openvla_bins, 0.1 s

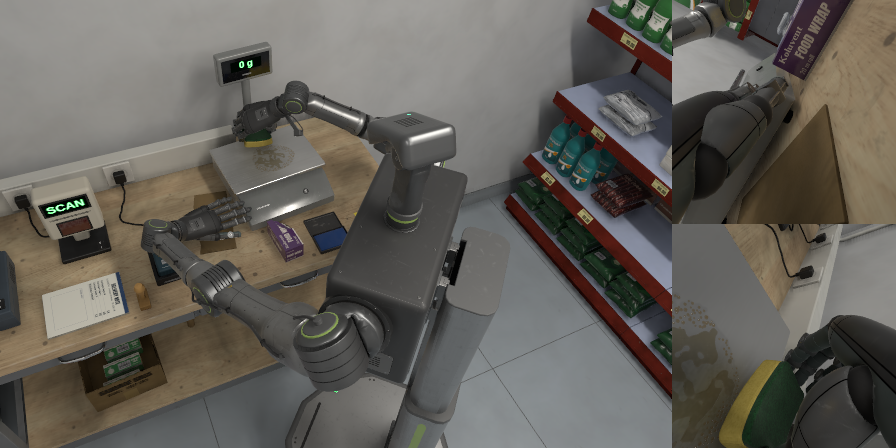R -264 -298 1796, -20 14 97, -94 25 -23, 77, tips 18 8 148, 25 104 149, 5 102 149, -15 96 145, -33 99 130. L -376 28 1700, 2 15 99, -88 46 -5, 36, tips 66 -123 89, 32 -171 115, 5 -183 120, -21 -173 115, -47 -146 102. Camera 2230, 5 -65 -76

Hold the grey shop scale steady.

128 131 132 128 128 128 138 128 128 128 128 128 128 128 128 128 128 128 128 128 128 128 128 128 128 128 128 128 76 128 128 128 128 128 128 128 128 128 129 129 129 128 128 128
